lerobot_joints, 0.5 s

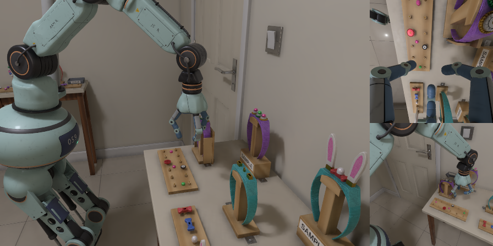R joints 13 39 84 3 50 -6, 548 -132 151, 1 0 -100, 99 -16 1, 53, tips 0 -43 144, 26 15 134, -26 15 134. Torso joints 279. Base. Camera 596 -917 526, -8 92 -39, 100 9 -1
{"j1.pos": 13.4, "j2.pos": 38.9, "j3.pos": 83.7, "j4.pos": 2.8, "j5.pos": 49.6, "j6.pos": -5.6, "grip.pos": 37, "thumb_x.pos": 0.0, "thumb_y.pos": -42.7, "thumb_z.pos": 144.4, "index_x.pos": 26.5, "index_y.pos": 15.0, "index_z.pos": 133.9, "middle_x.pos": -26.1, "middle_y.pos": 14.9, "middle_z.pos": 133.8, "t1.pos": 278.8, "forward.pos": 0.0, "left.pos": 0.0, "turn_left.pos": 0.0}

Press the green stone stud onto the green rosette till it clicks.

{"j1.pos": 17.1, "j2.pos": 42.9, "j3.pos": 84.9, "j4.pos": 3.7, "j5.pos": 44.4, "j6.pos": -12.0, "grip.pos": 18, "thumb_x.pos": 0.0, "thumb_y.pos": -24.8, "thumb_z.pos": 132.2, "index_x.pos": 15.1, "index_y.pos": 8.5, "index_z.pos": 132.7, "middle_x.pos": -15.9, "middle_y.pos": 9.0, "middle_z.pos": 132.5, "t1.pos": 278.8, "forward.pos": 0.0, "left.pos": 0.0, "turn_left.pos": 0.0}
